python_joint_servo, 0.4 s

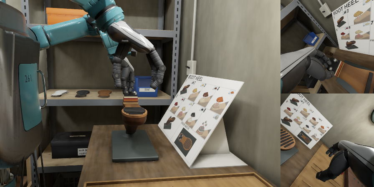R joints 107 62 -83 137 -111 91 -101, 415 -230 267, 0 0 -100, 100 -10 0, 69, tips 15 5 124, 21 89 126, 4 89 125. L joints 117 14 -110 107 86 -101 145, 451 103 204, 0 0 -100, -54 -84 0, 20, tips 15 -29 125, 24 -64 125, 7 -64 125. Torso joints 344. Base. Camera 308 -702 314, 24 96 -15, 97 -24 2
right.servo_j([1.862, 1.090, -1.450, 2.396, -1.934, 1.590, -1.763])
right.gripper.move(0.069)
right.move_thumb(0.015, 0.005, 0.124)
right.move_index(0.021, 0.089, 0.126)
right.move_middle(0.004, 0.089, 0.125)
left.servo_j([2.046, 0.241, -1.926, 1.862, 1.494, -1.761, 2.537])
left.gripper.move(0.020)
left.move_thumb(0.015, -0.029, 0.125)
left.move_index(0.024, -0.064, 0.125)
left.move_middle(0.007, -0.064, 0.125)
torso.move(0.344)
base.move(0.000, 0.000, 0.000)

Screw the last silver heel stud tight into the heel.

right.servo_j([1.859, 1.091, -1.453, 2.397, -1.938, 1.587, -1.762])
right.move_thumb(0.016, 0.004, 0.124)
right.move_middle(0.004, 0.088, 0.125)
left.servo_j([2.044, 0.111, -1.999, 1.594, 1.782, -1.829, 2.862])
left.gripper.move(0.008)
left.move_thumb(0.015, -0.037, 0.125)
left.move_index(0.024, -0.059, 0.126)
left.move_middle(0.007, -0.058, 0.125)
torso.move(0.345)
